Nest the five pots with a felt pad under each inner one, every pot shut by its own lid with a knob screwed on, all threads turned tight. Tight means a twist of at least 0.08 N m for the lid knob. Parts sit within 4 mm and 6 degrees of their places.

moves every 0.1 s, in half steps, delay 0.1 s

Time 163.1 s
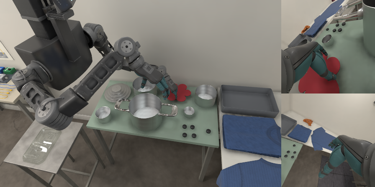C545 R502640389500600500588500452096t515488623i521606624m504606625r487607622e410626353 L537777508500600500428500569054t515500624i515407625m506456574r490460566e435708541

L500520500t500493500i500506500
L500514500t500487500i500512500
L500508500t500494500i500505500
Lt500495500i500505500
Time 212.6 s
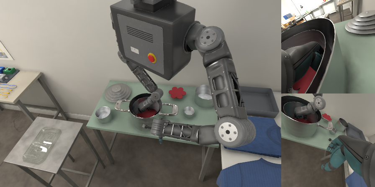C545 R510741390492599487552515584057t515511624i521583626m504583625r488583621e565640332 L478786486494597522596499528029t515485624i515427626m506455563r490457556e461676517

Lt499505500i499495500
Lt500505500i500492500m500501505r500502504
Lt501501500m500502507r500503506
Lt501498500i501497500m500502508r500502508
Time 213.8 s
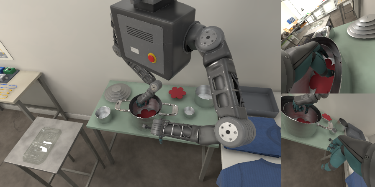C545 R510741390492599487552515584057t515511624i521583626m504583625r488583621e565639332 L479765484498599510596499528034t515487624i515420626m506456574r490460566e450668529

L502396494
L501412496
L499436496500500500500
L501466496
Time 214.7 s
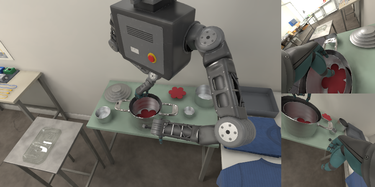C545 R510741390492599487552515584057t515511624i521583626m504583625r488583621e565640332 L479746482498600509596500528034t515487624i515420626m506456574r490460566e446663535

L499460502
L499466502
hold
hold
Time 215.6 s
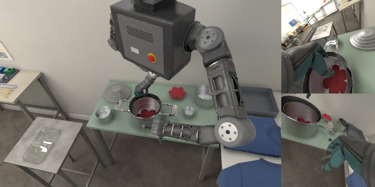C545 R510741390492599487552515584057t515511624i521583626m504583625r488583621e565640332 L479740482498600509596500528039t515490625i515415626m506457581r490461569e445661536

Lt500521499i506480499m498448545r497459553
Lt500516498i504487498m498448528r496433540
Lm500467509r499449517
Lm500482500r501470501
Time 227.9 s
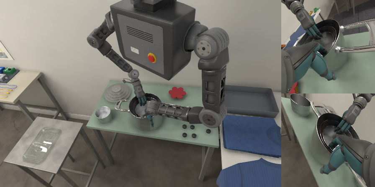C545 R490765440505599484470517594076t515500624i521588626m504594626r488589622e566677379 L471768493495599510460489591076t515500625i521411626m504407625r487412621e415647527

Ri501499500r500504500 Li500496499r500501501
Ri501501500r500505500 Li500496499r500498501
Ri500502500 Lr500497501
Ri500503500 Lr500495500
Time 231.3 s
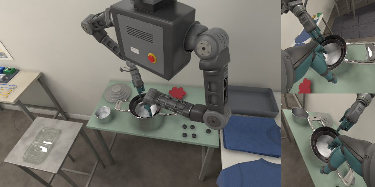C545 R489741440506599484470517594079t515500624i521593625m504594626r488594622e569675375 L471740493495599510460489591071t515511623i516395624m505455583r490459582e409627537

Lm501502493
Lm501501497r500500494
Lm501500498
hold
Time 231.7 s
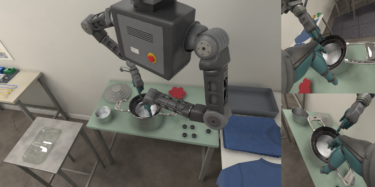C545 R489741440506599484470517594079t515500624i521593625m504594626r488594622e569675375 L471740493495599510460489591071t515512623i515395624m506457575r490460568e409627537

L515500507498492499500r500500499
L541504517497478501500
L576508531496460501500
L605510540495446503500
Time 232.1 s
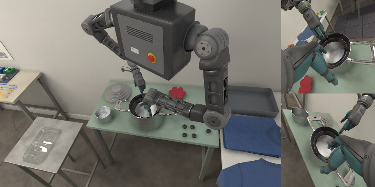C545 R489741440506599484470517594079t515500624i521593625m504594626r488594622e569675375 L479741496494600507447490584072t515512623i515395624m506457574r490460566e410630536

L619514549493436502500
L625518550494434500500e518578456
L623530550494436498500
L618546546494438498500
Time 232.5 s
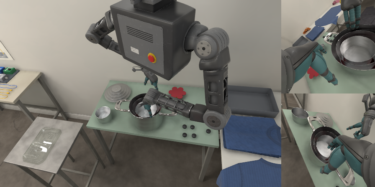C545 R489741440506599484470517594079t515500624i521593625m504594626r488594622e569675375 L503745505492600499416494554072t515512623i515395624m506457574r490460566e414645528

L613562547494440498500
L608570543496442499500
L606574542497444497500
L606574542497444497500
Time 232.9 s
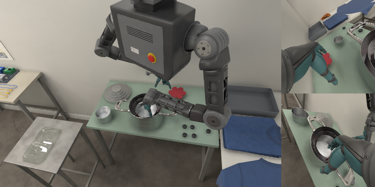C545 R489741440506599484470517594079t515500624i521593625m504594626r488594622e569675375 L525758514495600492401496516072t515512623i515395624m506457574r490460566e427664515

L606574544497444495500
L602574543499444496500
L585570536501452496500
L562562524501466498500
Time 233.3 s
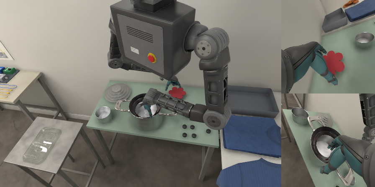C545 R489741440506599484470517594079t515500624i521593625m504594626r488594622e569675375 L545772522502599489402499479072t515512623i515395624m506457574r490460566e447677501

L534544513501482498500
hold
L501506503
L497500501502500501500
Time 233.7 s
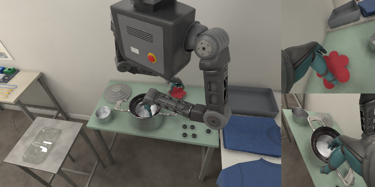C545 R489741440506599484470517594079t515500624i521593625m504594626r488594622e569675375 L549778524503599489404500471072t515512623i515395624m506457574r490460566e454679498

hold
hold
hold
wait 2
L501516498
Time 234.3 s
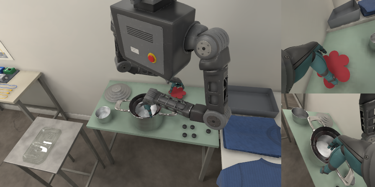C545 R489741440506599484470517594079t515500624i521593625m504594626r488594622e569675375 L549778524503599490404500471072t515512623i515395624m506457574r490460566e454679498

L501528498500502500500
L503532499
L503524499t500489502i500510502
L501516498t500483502i500518502
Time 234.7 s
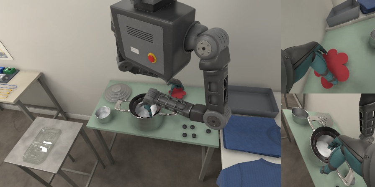C545 R489741440506599484470517594079t515500624i521593625m504594626r488594622e569675375 L549783524503599490404500472069t515510623i515397624m506457574r490460566e458679500

L501508498t500492501i500509501
L498506499t500496501i500504501
Lt500491502i500508502m500500498r500500498
L498504499t500486503i500513503m500500497r500500497
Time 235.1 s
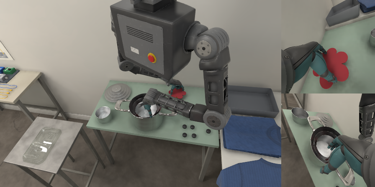C545 R489741440506599484470517594079t515500624i521593625m504594626r488594622e569675375 L550784524503599490404500472064t515507624i515400625m506456574r490460566e458679501

Li500514503m500500497
Lm500500497r500500497
Li501513502m500500497r500500497
Lm500500497
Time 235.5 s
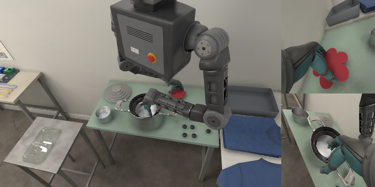C545 R489741440506599484470517594079t515500624i521593625m504594626r488594622e569675375 L550784524503599490404500472063t515507624i515401625m506456570r490460562e458679501

Lm500500497r500500497
hold
Li500512502m500500497r500499497
hold
Lm500500497r500499498
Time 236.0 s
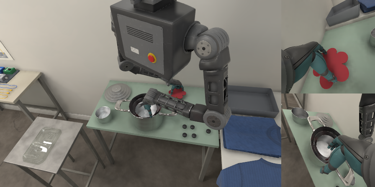C545 R489741440506599484470517594079t515500624i521593625m504594626r488594622e569675375 L550784524503599490404500472063t515507624i515401625m506456566r490459557e458680501

hold
R502500494 L498494499
R502500486 L498474499m500499498r500498499
R504500476 L490450493500508500500
R506500468 L474426481500524500500e431484513
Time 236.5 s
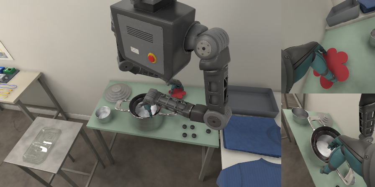C545 R490741439506599484469517594079t515500624i521593625m504594626r488594622e570675373 L549781524503599490404500472063t515506624i515401625m506456563r490458556e455679499

R508500461 L452412466500542500500
R508500454 L437404448500558500500
R510500449 L426404436498568499500
R511500445 L421404433498572499500
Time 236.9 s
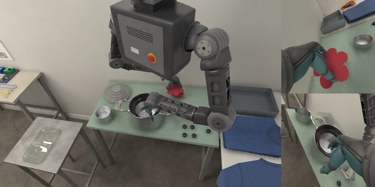C545 R491741431506599484470517594079t515500624i521593625m504594626r488594622e574672367 L540764516500600490400500503063t515506624i515401625m506455562r490457556e436671511

R512500443 L418410429498574499500
R512500443 L414418426498578499500
R512500443e525476474 L409436425498584499500e470442560
R512500443e525476474 L402458420498590499500e482458543
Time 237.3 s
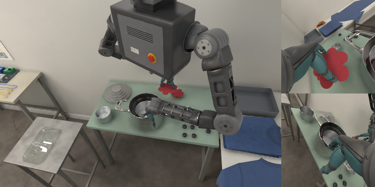C545 R494741419506599484470517594079t515500624i521593625m504594626r488594622e578667360 L523746502495600492414500552063t515506624i515401625m506455562r490457556e426657526

R513502441 L396480412498596499500
R513502441 L394494411498598499500
R511500445 L392500411498598499500
R510500449 L392502411500598500500
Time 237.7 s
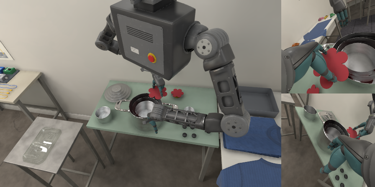C545 R496741408506599484470517594079t515500624i521593625m504594626r488594622e582662355 L503742485491599496464500593063t515506624i515401625m506455562r490457556e425654530

R509500452 L404520421500590500500
R509500459 L424552436500572500500
R508500469 L452576459500546500500
R504500476 L477578480500522500500
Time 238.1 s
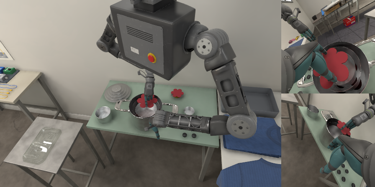C545 R498741399506599484470517594079t515500624i521593625m504594626r488594622e584658351 L485749470490599502519500598063t515506624i515401625m506455562r490457556e430660527

R502500486 L495556496
L500528500
R501500498
hold
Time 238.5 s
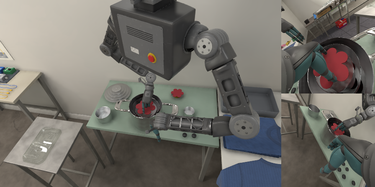C545 R499741396506599484470517594079t515500624i521593625m504594626r488594622e584657350 L484758469490599502524500597063t515506624i515401625m506455562r490457556e432663524

hold
hold
L501514503
L501528504
L501544503
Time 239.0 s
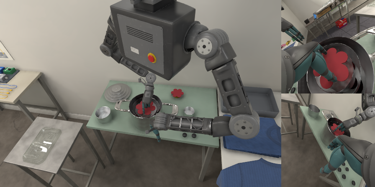C545 R499741396506599484470517594079t515500624i521593625m504594626r488594622e584657350 L484761469490599503524500597063t515506624i515401625m506455562r490457556e433664524

L502554501
L503570499
L501580498
L501580498
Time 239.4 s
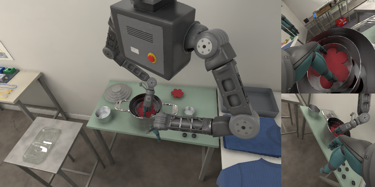C545 R499741396506599484470517594079t515500624i521593625m504594626r488594622e584657350 L484774469490599502524500597063t515506624i515401625m506455562r490457556e438668519

L501570498
L501550498
L500534500t500490502i500510502
L500516500t500497501i500503501
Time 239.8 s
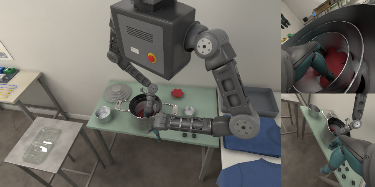C545 R499741396506599484470517594079t515500624i521593625m504594626r488594622e584657350 L484785469490599502524500597063t515506624i515401625m506455562r490457556e444672515

L501506503t500501500i500499500
Lt500503499i500497499
Lt500504499i500496499
Lt500505498i500494498m500501505r500502504
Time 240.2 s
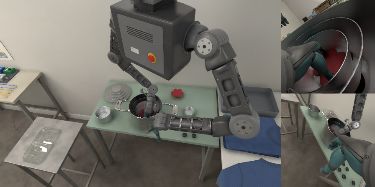C545 R499741396506599484470517594079t515500624i521593625m504594626r488594622e584657350 L484786469490599502524500597068t515509624i515398625m506455562r490457556e444673515

Lt500504499m500501506r500501505
Lt500501500i500498500m500499507r500501505
Lm500500506r500501506
Lm500500506
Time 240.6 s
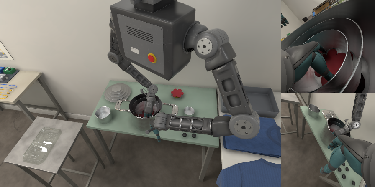C545 R499741396506599484470517594079t515500624i521593625m504594626r488594622e584657350 L484786469490599502524500597073t515513623i515394623m506456570r490459562e444673515

Lr500501504
hold
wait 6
L500498500
L500482500
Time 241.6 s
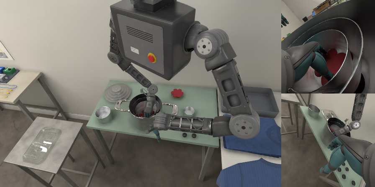C545 R499741396506599484470517594079t515500624i521593625m504594626r488594622e584657350 L484786469490599502524500597071t515512623i515396624m506456574r490460566e444673515

L499462502
L497448501
L497446501
L500464500
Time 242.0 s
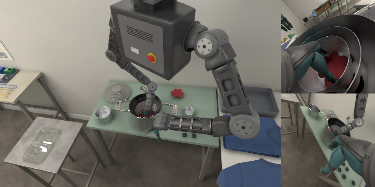C545 R499741396506599484470517594079t515500624i521593625m504594626r488594622e584657350 L484777469490599503524500597071t515512623i515396624m506456574r490460566e439669518

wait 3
L500500500
hold
hold
L500474500
